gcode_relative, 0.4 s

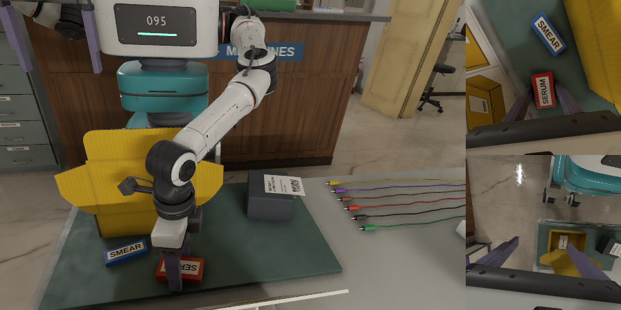R 328 -177 1161, 0 0 -100, 0 100 0, 128. L 589 62 827, 0 0 -100, -98 18 0, 64. Base. Camera 957 102 1329, -84 12 -53, 11 99 5

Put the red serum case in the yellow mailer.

T2 G91 G1 X-0.1 Y0.0 Z1.9 A0.0 B0.0 C0.0 S39.4
